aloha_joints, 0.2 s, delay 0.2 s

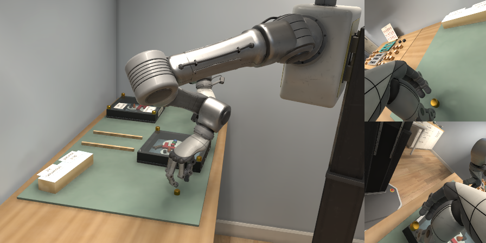R joints 57 43 -78 99 -76 61 103, 409 -41 99, 0 0 -100, -65 76 0, 27, tips 15 29 134, 26 72 135, 7 72 135, -11 44 71. L joints 54 63 -96 135 -144 103 -19, 333 329 59, 1 -1 -100, -38 -93 1, 30, tips 15 -28 135, 26 -73 136, 7 -74 136, -11 -43 71. Torso joints 810. Base. Camera -134 1256 635, 43 -83 -35, -88 -48 6
[0.947, 1.102, -1.681, 2.350, -2.512, 1.798, -0.331, 0.29, 0.015, -0.028, 0.135, 0.026, -0.073, 0.136, 0.007, -0.074, 0.136, -0.011, -0.043, 0.071, 0.990, 0.750, -1.365, 1.721, -1.333, 1.063, 1.801, 0.26, 0.015, 0.029, 0.134, 0.026, 0.072, 0.135, 0.007, 0.072, 0.135, -0.011, 0.044, 0.071, 0.810, 0.000, 0.000, 0.000]

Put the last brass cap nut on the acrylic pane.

[0.936, 1.106, -1.677, 2.341, -2.495, 1.805, -0.313, 0.29, 0.014, -0.028, 0.135, 0.026, -0.073, 0.136, 0.007, -0.074, 0.136, -0.011, -0.043, 0.072, 0.990, 0.749, -1.365, 1.720, -1.333, 1.063, 1.801, 0.27, 0.015, 0.029, 0.134, 0.025, 0.072, 0.135, 0.007, 0.072, 0.135, -0.011, 0.044, 0.072, 0.810, 0.000, 0.000, 0.000]
